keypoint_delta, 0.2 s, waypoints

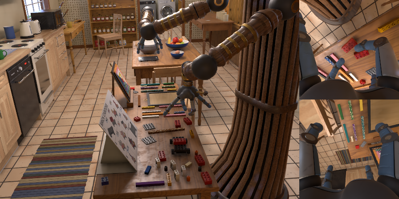R -18 523 2236, 0 100 0, -83 0 -56, 195, tips 0 -110 179, 109 0 179, 0 109 179, -109 0 179. L 199 768 1575, 0 100 0, 29 0 -96, 50, tips 0 35 165, 146 0 158, 0 -35 165, -146 0 157. Base. Camera 1598, -2 39 92, 100 4 0

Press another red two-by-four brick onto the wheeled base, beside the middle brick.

R500500500t500500500i500500500m500500500r500500500 L500509501502499495499499504t500500500i499500500m500499500r501500500 B500500500
